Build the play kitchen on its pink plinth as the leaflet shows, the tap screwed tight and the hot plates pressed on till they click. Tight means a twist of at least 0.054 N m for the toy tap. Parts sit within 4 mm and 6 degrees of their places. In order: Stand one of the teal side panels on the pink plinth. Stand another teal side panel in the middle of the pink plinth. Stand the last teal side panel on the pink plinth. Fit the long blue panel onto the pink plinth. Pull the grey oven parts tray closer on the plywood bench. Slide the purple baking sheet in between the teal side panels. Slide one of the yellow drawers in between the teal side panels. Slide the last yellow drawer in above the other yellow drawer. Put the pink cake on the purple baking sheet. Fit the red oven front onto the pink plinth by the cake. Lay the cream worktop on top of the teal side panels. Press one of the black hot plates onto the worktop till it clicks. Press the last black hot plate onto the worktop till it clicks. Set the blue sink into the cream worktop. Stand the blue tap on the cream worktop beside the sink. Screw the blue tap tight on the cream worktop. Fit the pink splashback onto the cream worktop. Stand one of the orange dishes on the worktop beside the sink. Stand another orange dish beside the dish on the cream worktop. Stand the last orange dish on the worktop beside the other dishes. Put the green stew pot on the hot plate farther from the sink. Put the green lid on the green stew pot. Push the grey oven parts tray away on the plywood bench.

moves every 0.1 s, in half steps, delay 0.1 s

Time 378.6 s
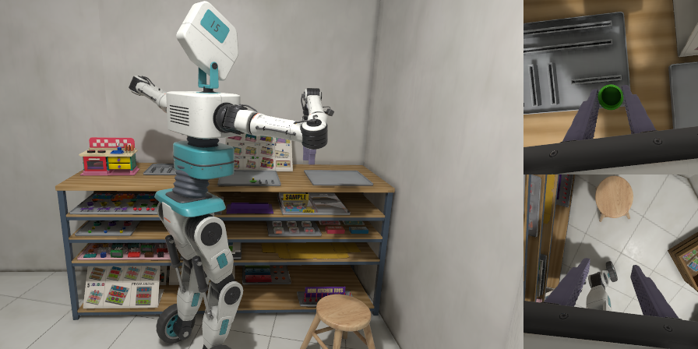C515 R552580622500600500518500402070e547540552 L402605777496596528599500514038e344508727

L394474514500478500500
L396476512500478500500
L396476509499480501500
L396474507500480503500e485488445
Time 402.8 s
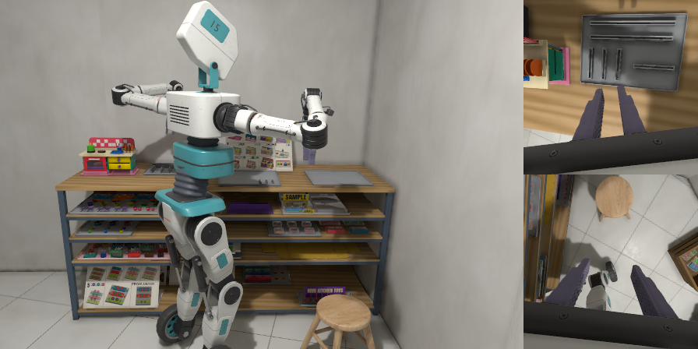C515 R552580622500600500518500402070e547540552 L374577768481597517596515524024e331522708

L594514519490534496500
L594514519491534497500
L595514518493534496500
L594514516493534496500
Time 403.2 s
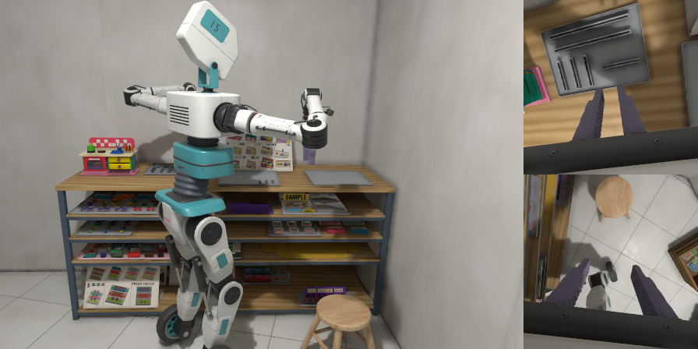C515 R552580622500600500518500402070e547540552 L395580772487598514599513497024e339524726

L594514516493534496500
L595514518490534496500
L594514519490534496500
L593514518493534496500
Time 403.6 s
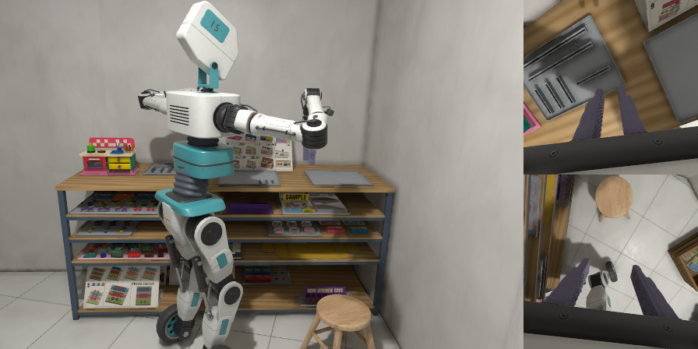C515 R552580622500600500518500402070e547540552 L416583777493599509595509471024e353530743

L594514516493534496500
L593514515493534496500e578524542
L587514515493532496500e575514534
L580510514494528497500
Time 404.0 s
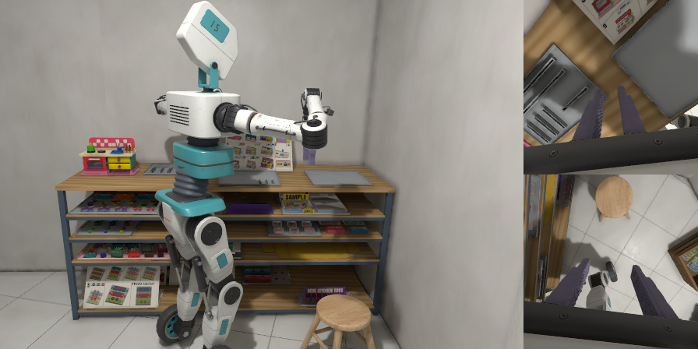C515 R552580622500600500518500402070e547540552 L437586781497600504584504446024e370537755

L558508511497520497500
L536506506497512497500
L516502504500506497500
L504500501
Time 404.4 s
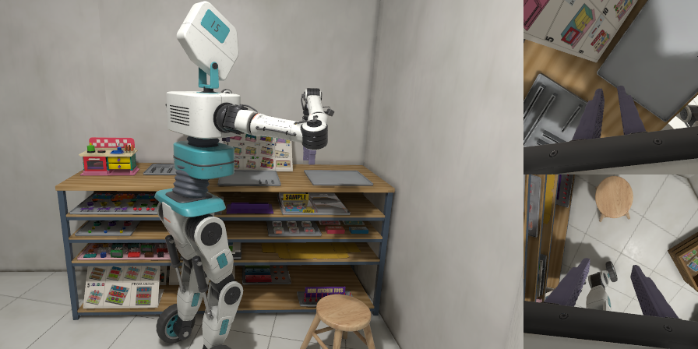C515 R552580622500600500518500402070e547540552 L450588783499600500574500433024e382539759

hold
L500500500500500500500
L500500500
B500500499
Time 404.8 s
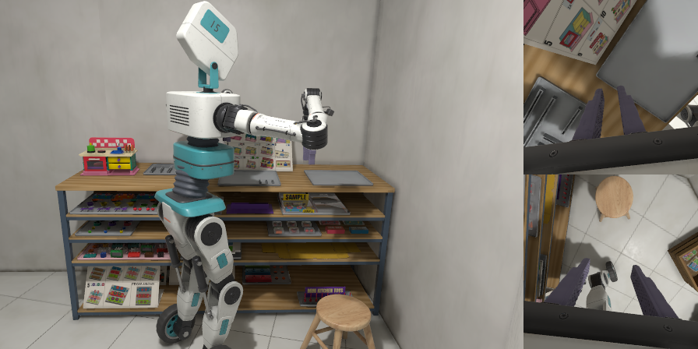C515 R552580622500600500518500402070e547540552 L451588784500600500574500432024e382539759

B500500493
B500500482
B500500469
R500500497 L501500499 B500500458
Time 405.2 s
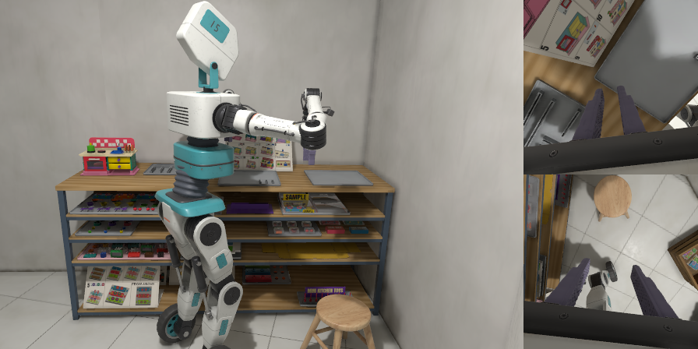C515 R552580619500600500515500401070e545540550 L455588783500600500572500431024e386539761

R500500497 L501500499 B500500448
L501500499 B500500439
L503500500 B500500432
B500500428
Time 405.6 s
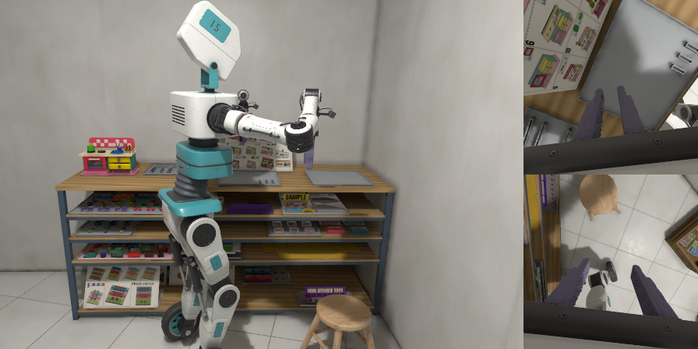C515 R549580600500600500500500400070e531540533 L478588778500600500560500420024e407539766

R500500497 B500500426
R499500499 B500500426
B500500428
L500500500 B500500433
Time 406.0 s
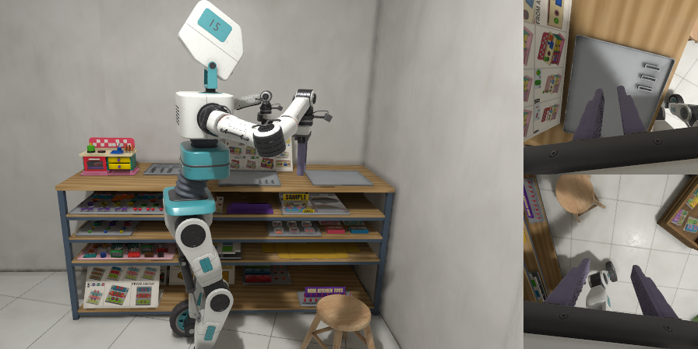C515 R539580575500600500477500403070e506540513 L511588763500600500541500409024e439539769

B500500441
B500500449
R501500501 L499500501 B500500459
B500500471
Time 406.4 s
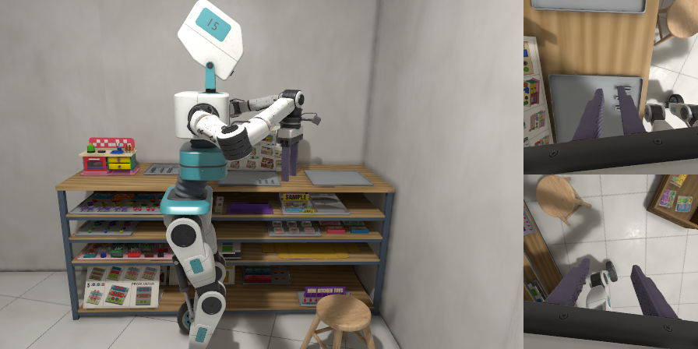C515 R526580556500600500459500409070e483540501 L534588746500600500523501403024e464539765

L499500501 B500500484
R500500503 L497500503 B502500495
B512500500
B528500501
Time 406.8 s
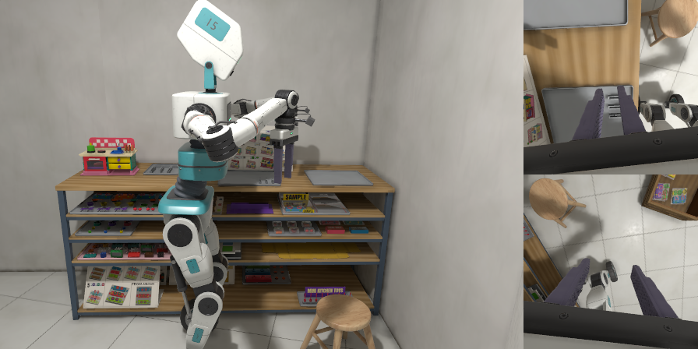C515 R522580550500600500454500411070e476540498 L541588740500600501517501401024e472539763

B542500500
B551500500
R503500500 B555500500
B553500500
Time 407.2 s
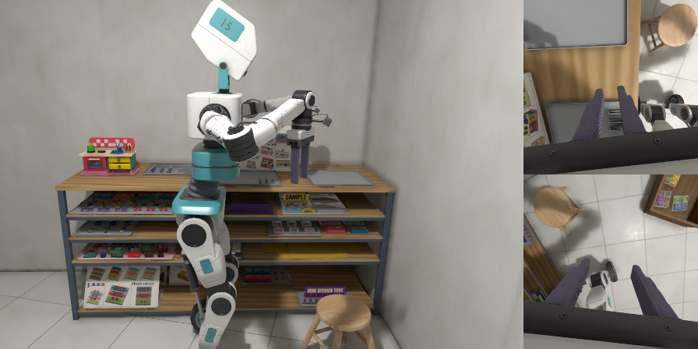C515 R539580551500600500454500411070e492540499 L557588741500600500517500401024e488539764

B545500500
B533500500
B517500500
B504500495
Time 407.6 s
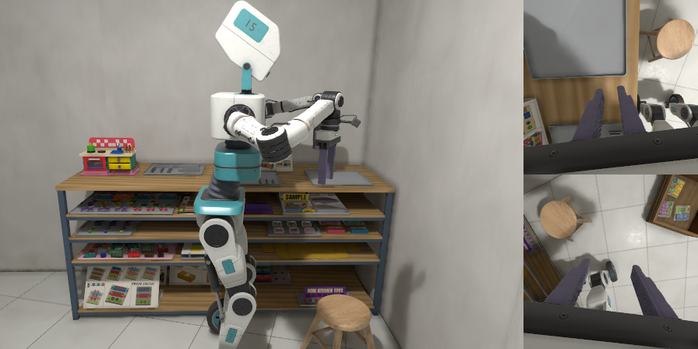C515 R560580552499600500454500411070e513540500 L578588742499600500517500401024e509539764

B498500481
L499498499 B498500467
R500502497 B500500461
L503502497 B501500468
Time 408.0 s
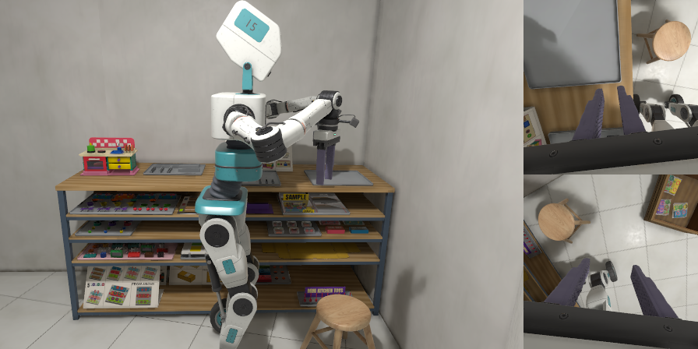C515 R556580547500600500450500414070e507540498 L584588736500600500512500401024e516539762

B501500485
R500498503 L499500504
hold
hold
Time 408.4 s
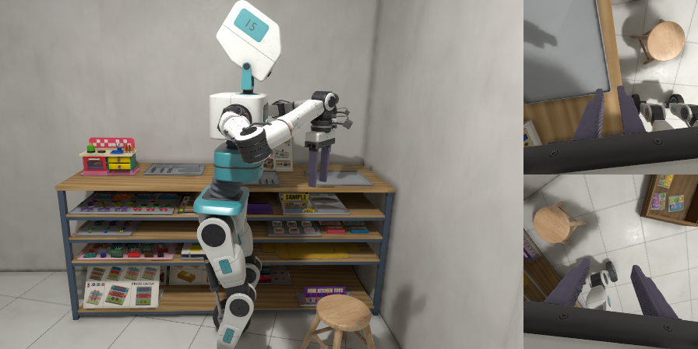C515 R551580542500600500445500417070e499540496 L590588729500600501506501400024e524539759

hold
hold
hold
L500510500
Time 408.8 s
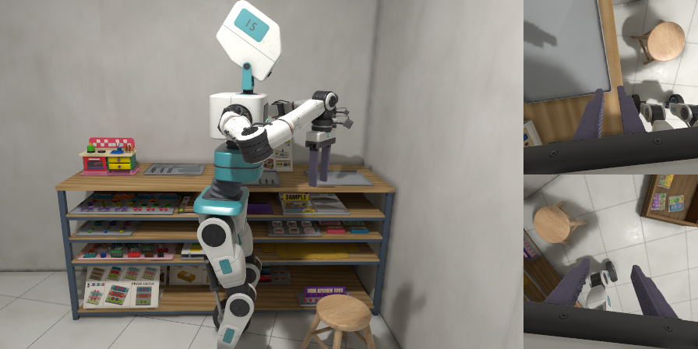C515 R551580542500600500445500417070e499540496 L590588729500600500506500400024e524539759

L500522500
L501542499
L503560497
L503578497
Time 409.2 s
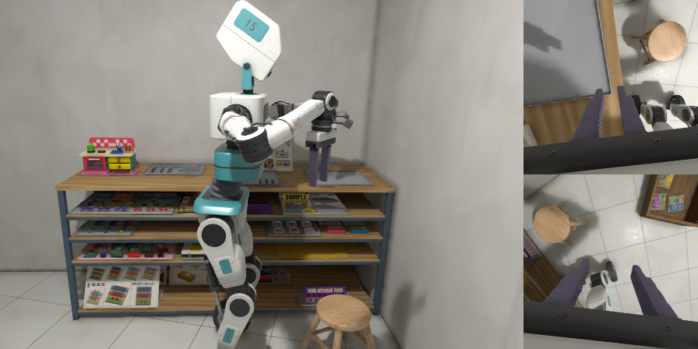C515 R551580542500600500445500417070e499540496 L590595729500600500506500400024e523540759

L503588497
L503590497
L501588496499502499500
L503580497
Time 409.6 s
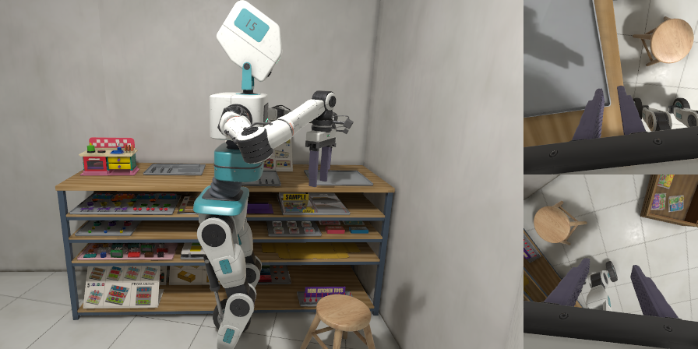C515 R551580542500600500445500417070e499540496 L591614728500600500506500400024e523545759

L501568499
L501546499
L500528500
L500514500
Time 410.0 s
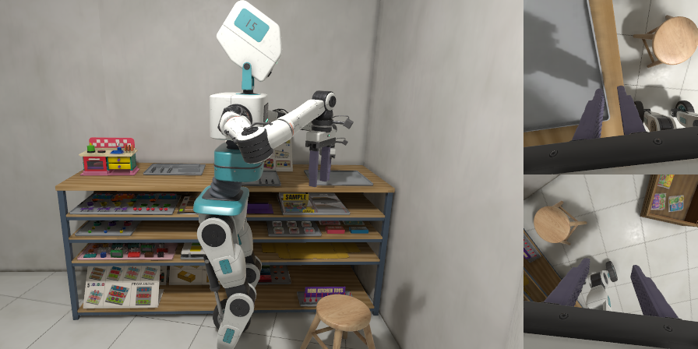C515 R551580542500600500445500417070e499540496 L591627728500600500505500400024e523549758

hold
hold
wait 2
L500504506
L502512513
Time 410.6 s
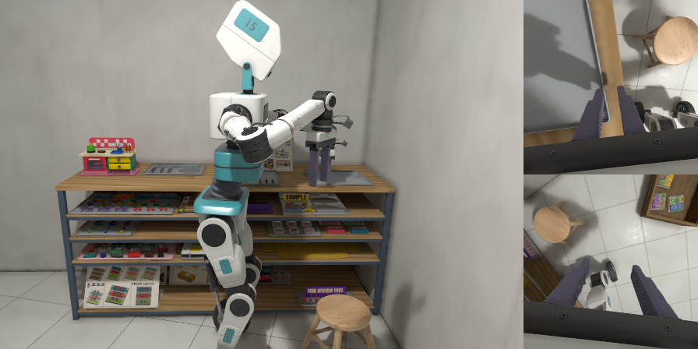C515 R551580542500600500445500417070e499540496 L591628728500600500505500400024e523550758

L501522517500498500500
L501530517
L500528511
L503520503
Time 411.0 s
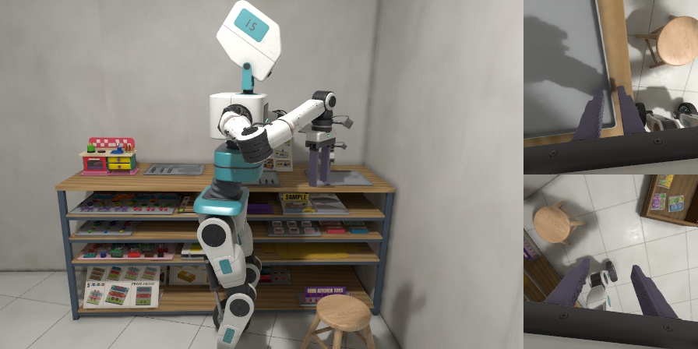C515 R551580542500600500445500417070e499540496 L591634731500600500506500400024e523551758

hold
L500502500
L500500500500500500476
hold
hold
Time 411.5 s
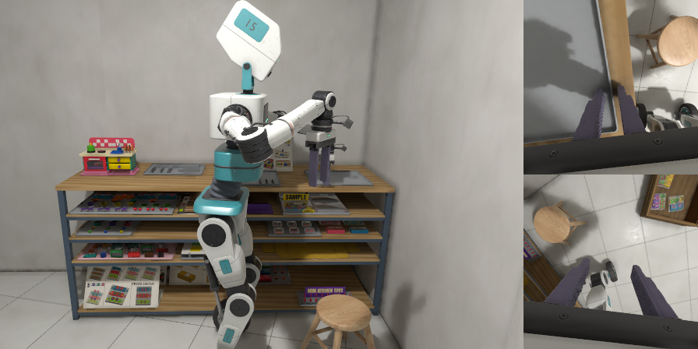C515 R551580542500600500445500417070e499540496 L592636732500600500506500400024e523552757

hold
hold
hold
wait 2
L505500510
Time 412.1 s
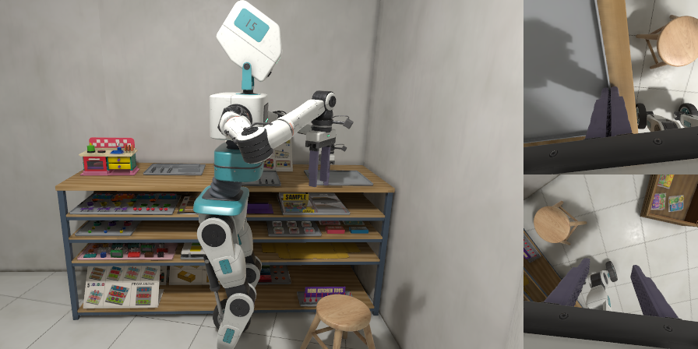C515 R551580542500600500445500417070e499540496 L592636731500600500506500400003e523552757

L509500519
L517500529
L521500533
L521500536
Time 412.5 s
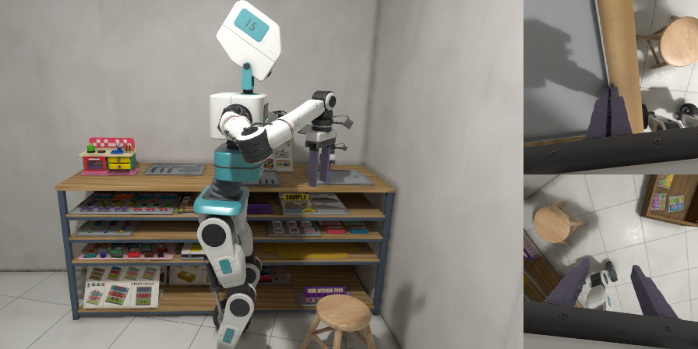C515 R551580542500600500445500417070e499540496 L594636735500600500506500400003e524552757

L521500536
L523500537
L523500537
L523500537
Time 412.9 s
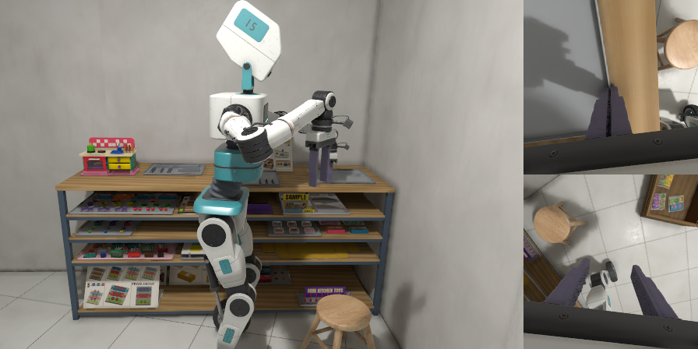C515 R551580542500600500445500417070e499540496 L598636743500600499506499400003e526552756

L523500537
L523500537
L521500536
L517500529
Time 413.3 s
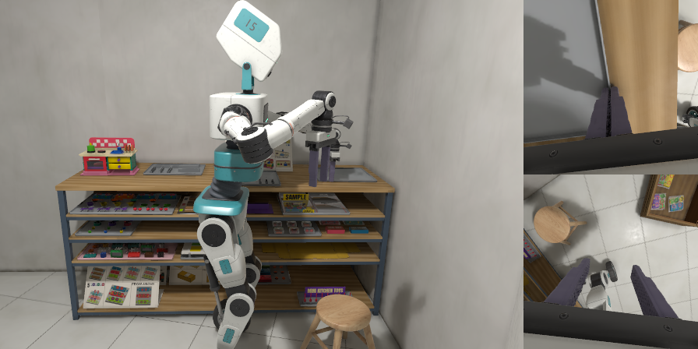C515 R551580542500600500445500417070e499540496 L603636752500600499506499400003e530553753

L513500521
L508500512
hold
hold
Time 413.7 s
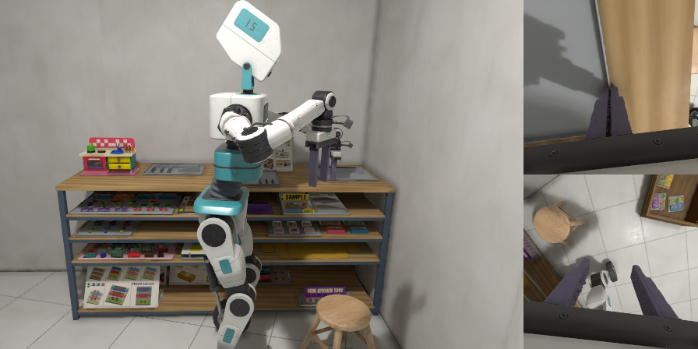C515 R551580542500600500445500417070e499540496 L606636757500600500506500400003e532554751

L500500500500500500519
hold
hold
hold
L500498500
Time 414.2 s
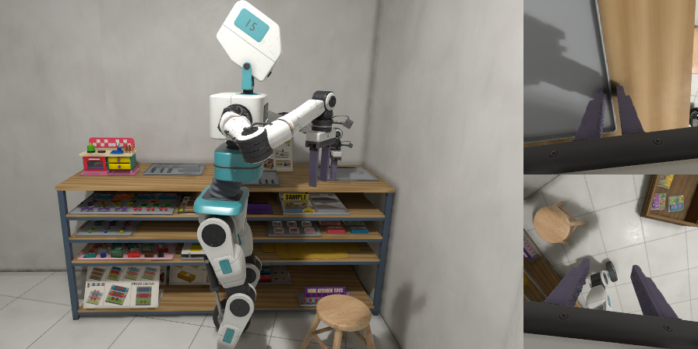C515 R551580542500600500445500417070e499540496 L606636757500600500506500400022e532554751

L500488500
L499472499501500499528
L490448490
L478430482
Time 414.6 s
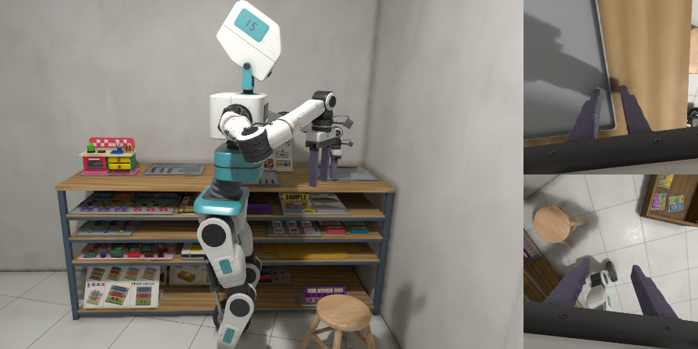C515 R551580542500600500445500417070e499540496 L606633756500600500506500400043e531552752

L468418470
L459416465
L459420465
L463428469
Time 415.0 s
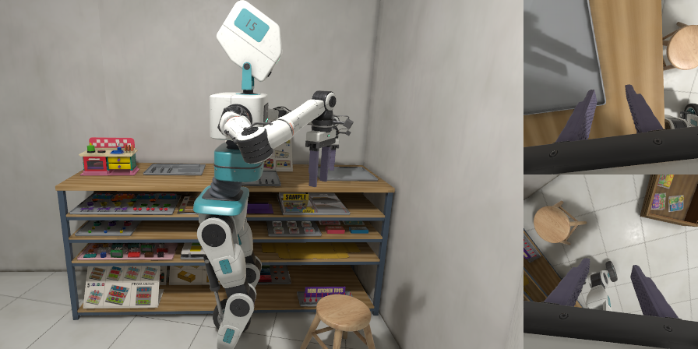C515 R551580542500600500445500417070e499540496 L599615750501600501506501400050e524546758

L472450477
L484470485
L493486493
hold
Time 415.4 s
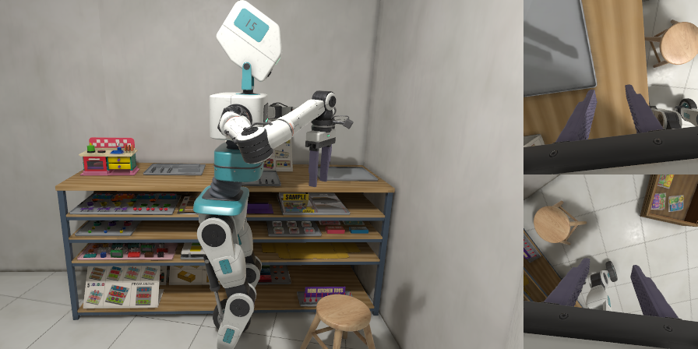C515 R551580542500600500445500417070e499540496 L593604745501600501506501400050e520542761

hold
hold
hold
hold
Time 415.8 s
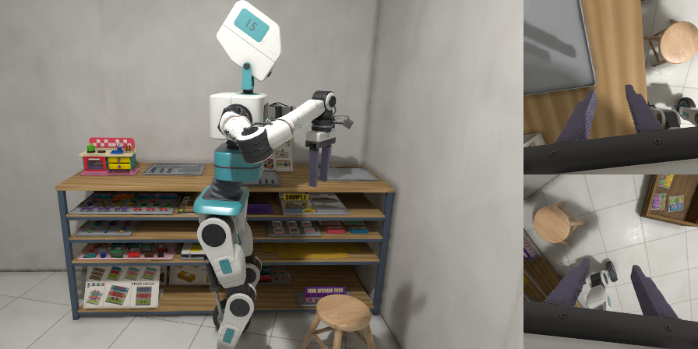C515 R551580542500600500445500417070e499540496 L593603745500600500506500400050e520542761

hold
hold
hold
hold
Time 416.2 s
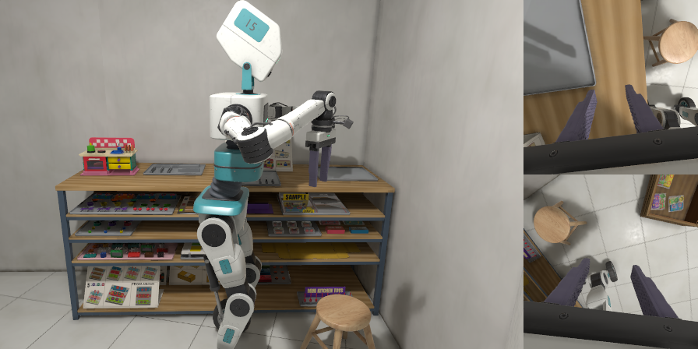C515 R551580542500600500445500417070e499540496 L593603745500600500506500400050e520542761

done
